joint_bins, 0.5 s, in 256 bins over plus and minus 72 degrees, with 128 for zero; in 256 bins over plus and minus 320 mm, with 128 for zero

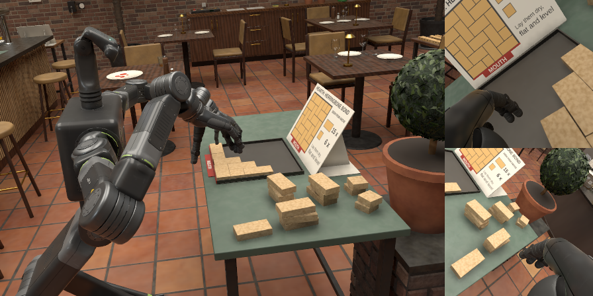R joints 108 81 -59 128 -78 91 -149, 331 -290 349, 0 0 -100, 94 35 0, 96, tips 15 -12 123, 21 106 124, 4 106 125, -13 107 122, -28 104 102. L joints 76 75 -78 112 61 -59 42, 481 352 104, -3 0 -100, -100 3 3, 74, tips 15 -3 125, 23 -91 125, 6 -92 125, -10 -40 66, -22 -39 59. Torso joints 268. Base. Camera 198 -1231 783, 15 90 -41, 98 -19 -7

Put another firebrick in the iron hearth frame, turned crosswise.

128 128 128 128 128 128 128 255 128 128 128 128 128 128 128 128 128 128 128 128 128 128 128 135 91 127 124 111 102 161 197 128 128 128 128 128 128 128 128 128 128 128 128 128 128 128 128 128 128 128
